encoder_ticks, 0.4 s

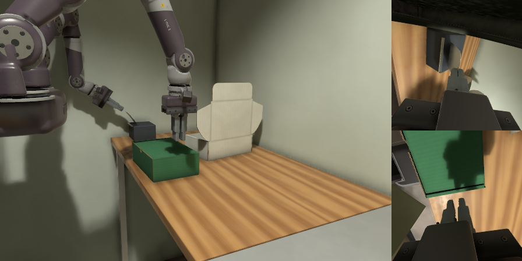R joints -7 38 8 107 7 27 -89, 449 -127 138, 1 5 -100, 100 0 1, 10. L joints 61 45 9 119 -67 -52 97, 401 464 158, 82 -3 -57, 57 -1 82, 0. Torso joints 752. Base. Camera 124 -873 323, 45 87 -20, 89 -45 1
1965,2482,2139,3262,2125,2350,1037,10,2739,2563,2154,3407,1285,1451,3156,0,752,0,0,2048

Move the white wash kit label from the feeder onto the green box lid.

1966,2483,2140,3262,2127,2350,1034,10,2710,2535,2156,3433,1270,1479,3146,0,752,0,0,2048
